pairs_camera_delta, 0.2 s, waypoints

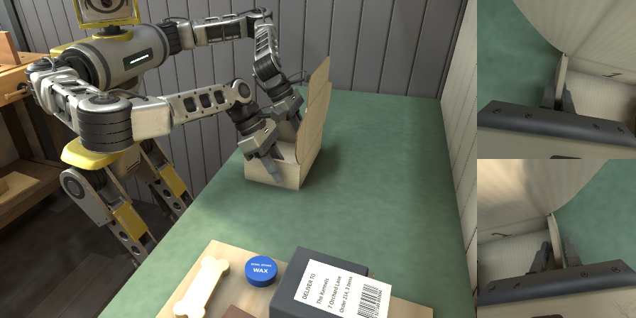R 98 32 817, 51 82 24, -42 49 -77, 29. L 183 -69 977, 51 82 24, -42 49 -77, 9. Base. Camera 492, -4 -85 -52

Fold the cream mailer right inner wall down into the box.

R: position x=+0 y=+0 z=-1 rotation rx=-0.1 ry=+0.2 rz=-0.3 | L: position x=+1 y=+1 z=+1 grip=+20 | base forward=+0 left=+0 turn_left=+0.0
